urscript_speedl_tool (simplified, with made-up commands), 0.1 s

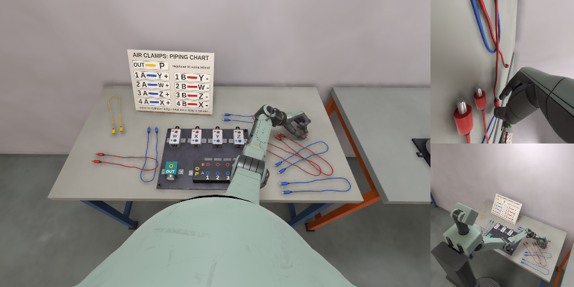R 436 759 572, 71 55 -44, 54 -2 84, 10, tips 20 36 149, 21 77 150, 8 53 90, -13 48 80. Base. Head 0 56. Camera 782, 0 83 56, 100 0 0

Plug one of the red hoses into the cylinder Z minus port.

speedl(in_tool([0.034, 0.002, 0.015, -0.02, -0.14, -0.03]), a=5)
rq_move(234)
set_thumb([0.000, 0.000, 0.000])
set_index([0.000, 0.000, 0.000])
set_middle([0.000, 0.000, 0.000])
set_ring([0.000, 0.000, 0.000])
set_base([0.000, 0.000, 0.00])
set_head([0.00, 0.00])
